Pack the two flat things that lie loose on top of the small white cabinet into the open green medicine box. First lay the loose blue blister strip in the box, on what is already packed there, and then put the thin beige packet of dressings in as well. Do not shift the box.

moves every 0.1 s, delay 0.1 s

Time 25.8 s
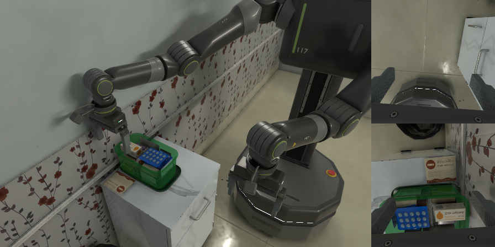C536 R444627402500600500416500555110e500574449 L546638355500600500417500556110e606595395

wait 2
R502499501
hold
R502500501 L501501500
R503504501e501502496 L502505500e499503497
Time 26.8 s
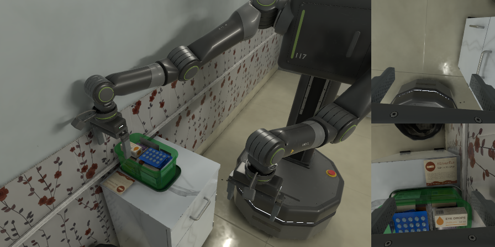C536 R444633401500600500416500555110e500578449 L545644355500600500417500556110e606600395

R503524501e501518496 L501525501e500520498
R503521501e501517496 L502522501e500519498
R502519502e501516496 L502519501e500518498
R502519501e501516496 L501519500e499517497
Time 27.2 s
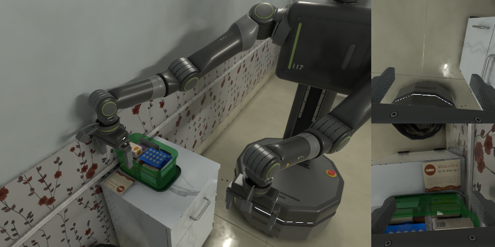C536 R444645401500600500416500555110e501590449 L546656355500600500417500555110e607612395

R502519501e501517496 L501520500e499518497
R502518501e500517497 L501520500e499519498
R502518501e500517497 L501519501e499518498
R502518501e500517497 L501518501e499518498
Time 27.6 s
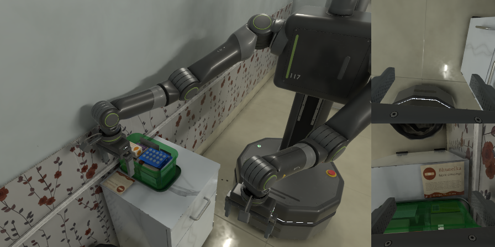C536 R444655401500600500416500555110e501599449 L546666355500600500417500556110e606621395

R502519501e501517497 L501519500e499518498
R502519501e501517497 L501520500e499518498
R502518501e500517497 L501519500e499518498
R502518501e500517497 L501518501e499519498
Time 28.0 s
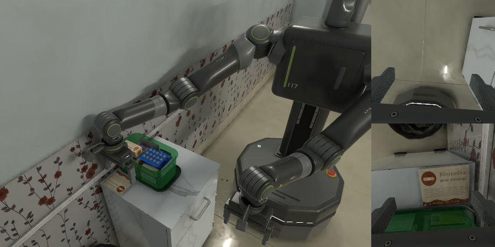C536 R444663401500600500416500555110e501606449 L546674355500600500417500556110e606628395

R502517501e500517497 L501517501e499519498
R502513501e500517498 L501515500e499518498
R502508501e500512498 L501510500e499513497
R502503502
